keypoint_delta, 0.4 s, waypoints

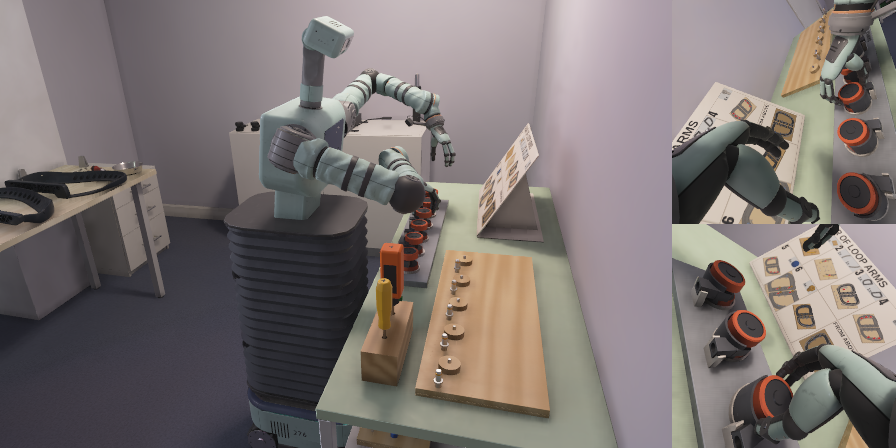R 246 588 1437, 3 100 -3, 98 -2 22, 48, tips 12 8 105, 20 68 105, 5 68 106. L 331 481 1613, 0 100 0, -47 0 88, 66, tips 13 0 105, 20 -78 106, 5 -79 106. Base. Camera 661, -2 40 92, 100 5 0

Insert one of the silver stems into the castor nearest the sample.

R506479491478501495520500504t501490500i500511500m500511499 L500500500t500500500i500499500m500500500 B500500500
